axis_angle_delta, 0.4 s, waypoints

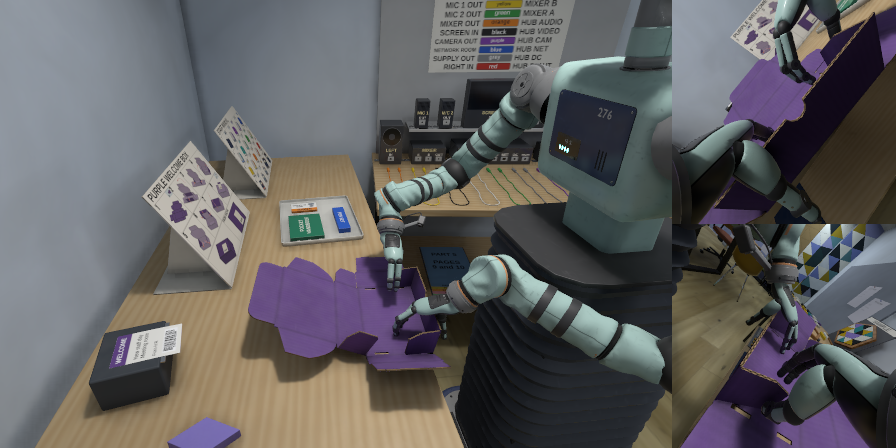R 406 -68 40, 4 16 -99, 23 96 17, 36, tips 13 15 104, 18 64 105, 3 64 105. L 378 65 8, 13 -2 -99, -98 18 -13, 81, tips 13 11 103, 18 -89 104, 3 -89 105. Base. Camera 601 625 590, -8 -87 -48, -100 10 -2

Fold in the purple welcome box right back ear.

right position: 4.2 -5.2 1.4; rotation: 0.88 -0.28 -0.38 16.3; gripper: 3.6; thumb: 0.0 0.0 0.0; index: 0.0 -0.1 0.1
left position: -0.1 0.1 -0.5; rotation: 0.00 0.99 -0.11 1.3; gripper: 7.2; thumb: 0.0 -0.1 0.0; index: 0.0 0.0 0.0; middle: 0.0 1.0 0.1
base: 0.0 -0.1 0.0
